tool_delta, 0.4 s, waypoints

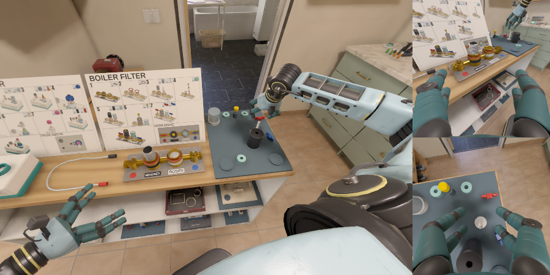R 232 435 521, 3 90 43, 100 0 -5, 49, tips 19 -33 131, 19 33 131, -19 33 131, -19 -33 131. L -279 447 149, 50 31 81, 85 0 -52, 112, tips 19 66 131, 19 -66 131, -19 -66 131, -19 66 131. Base. Head -27 49. Camera 546, 0 75 66, 100 0 0

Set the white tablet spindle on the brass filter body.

R499499500500500500501t500500500i500500500m500500499r500500500 L500499499501500500500 B500501500
